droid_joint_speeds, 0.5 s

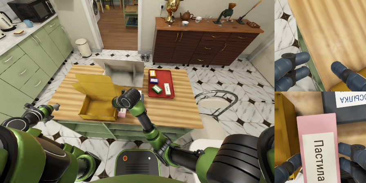R joints -43 10 125 17 -97 142, 410 96 129, 22 -3 -97, -11 -99 0, 45, tips 0 -31 145, 12 31 146, -12 31 147. L joints 63 -1 140 54 -103 106, 355 511 173, 40 34 -85, 82 -54 17, 29, tips 0 24 146, 12 -23 146, -12 -23 147. Torso joints 590. Base. Head 0 54. Camera 104 1 745, 58 0 -81, 0 -100 0

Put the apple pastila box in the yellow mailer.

[-0.23, 0.44, -0.67, -0.13, 0.26, 0.07, 0.76, 0.000, 0.000, 0.000, 0.000, 0.000, 0.000, 0.000, 0.000, 0.000, 0.00, 0.00, 0.00, 0.00, 0.00, 0.00, 0.77, 0.000, 0.000, 0.000, 0.000, 0.000, 0.000, 0.000, 0.000, 0.000, 0.000, 0.000, 0.000, 0.000, 0.00, 0.00]
